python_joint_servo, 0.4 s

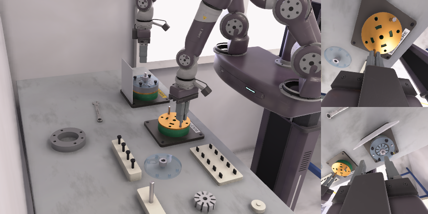R joints 33 16 19 111 0 33 -14, 348 -379 1053, 0 0 -100, -33 -94 0, 56. L joints -44 32 28 101 -1 18 -31, 323 -60 940, 1 0 -100, -97 -25 -1, 7. Torso joints 801. Base. Camera 839 833 1527, -38 -79 -47, -91 41 6
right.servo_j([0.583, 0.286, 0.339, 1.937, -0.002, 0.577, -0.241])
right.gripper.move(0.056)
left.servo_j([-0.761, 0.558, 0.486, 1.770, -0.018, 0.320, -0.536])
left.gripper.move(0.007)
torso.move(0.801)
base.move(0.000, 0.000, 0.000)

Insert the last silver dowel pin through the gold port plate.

left.servo_j([-0.762, 0.583, 0.494, 1.755, -0.021, 0.303, -0.531])
left.gripper.move(0.000)
